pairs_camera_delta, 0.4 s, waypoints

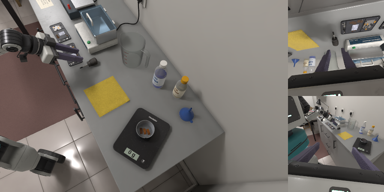R -285 319 408, -3 -63 78, 98 12 14, 128. L -303 -186 838, 59 1 81, -49 -79 37, 42. Camera 1636, 8 -45 -89

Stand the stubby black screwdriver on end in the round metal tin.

R: position x=+0 y=+0 z=+0 rotation rx=+0.0 ry=+0.1 rz=+0.1 | L: position x=-4 y=+0 z=+2 rotation rx=+0.2 ry=+0.0 rz=+0.0
